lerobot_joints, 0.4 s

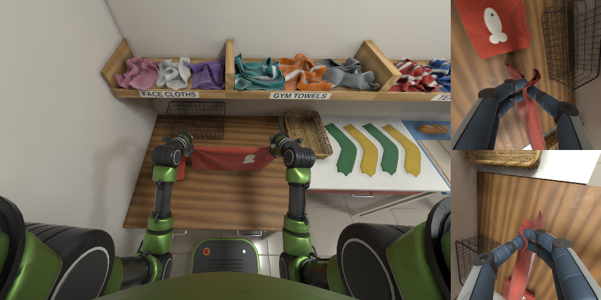R joints 4 -8 128 15 -60 158, 534 -222 1014, 39 -1 -92, -88 -28 -38, 0, tips 0 -10 145, 12 5 146, -12 6 146. L joints -5 -7 127 9 -58 163, 539 167 1014, 40 -1 -92, 87 -33 38, 0, tips 0 10 145, 12 -6 146, -12 -6 146. Torso joints 687. Base. Head 0 57. Camera 102 0 1680, 54 0 -84, 0 -100 0
{"right_j1.pos": 3.7, "right_j2.pos": -7.6, "right_j3.pos": 128.1, "right_j4.pos": 15.3, "right_j5.pos": -59.7, "right_j6.pos": 157.7, "right_grip.pos": 0, "right_thumb_x.pos": 0.0, "right_thumb_y.pos": -10.0, "right_thumb_z.pos": 144.7, "right_index_x.pos": 11.5, "right_index_y.pos": 4.7, "right_index_z.pos": 146.3, "right_middle_x.pos": -11.5, "right_middle_y.pos": 5.8, "right_middle_z.pos": 146.3, "left_j1.pos": -5.4, "left_j2.pos": -6.6, "left_j3.pos": 127.0, "left_j4.pos": 9.2, "left_j5.pos": -58.4, "left_j6.pos": 162.9, "left_grip.pos": 0, "left_thumb_x.pos": 0.0, "left_thumb_y.pos": 9.6, "left_thumb_z.pos": 144.6, "left_index_x.pos": 11.5, "left_index_y.pos": -6.2, "left_index_z.pos": 146.0, "left_middle_x.pos": -11.5, "left_middle_y.pos": -6.1, "left_middle_z.pos": 146.3, "t1.pos": 687.3, "forward.pos": 0.0, "left.pos": 0.0, "turn_left.pos": 0.0, "pan.pos": 0.0, "tilt.pos": 57.2}

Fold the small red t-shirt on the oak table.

{"right_j1.pos": 3.8, "right_j2.pos": -13.7, "right_j3.pos": 128.3, "right_j4.pos": 16.0, "right_j5.pos": -56.6, "right_j6.pos": 156.4, "right_grip.pos": 0, "right_thumb_x.pos": 0.0, "right_thumb_y.pos": 19.5, "right_thumb_z.pos": 126.0, "right_index_x.pos": 11.5, "right_index_y.pos": -18.7, "right_index_z.pos": 132.8, "right_middle_x.pos": -11.5, "right_middle_y.pos": -18.2, "right_middle_z.pos": 132.8, "left_j1.pos": -5.6, "left_j2.pos": -12.4, "left_j3.pos": 127.3, "left_j4.pos": 9.4, "left_j5.pos": -55.8, "left_j6.pos": 162.8, "left_grip.pos": 0, "left_thumb_x.pos": 0.0, "left_thumb_y.pos": -20.1, "left_thumb_z.pos": 126.3, "left_index_x.pos": 11.5, "left_index_y.pos": 16.7, "left_index_z.pos": 133.1, "left_middle_x.pos": -11.5, "left_middle_y.pos": 17.9, "left_middle_z.pos": 132.6, "t1.pos": 687.3, "forward.pos": 0.0, "left.pos": 0.0, "turn_left.pos": 0.0, "pan.pos": 0.0, "tilt.pos": 57.2}
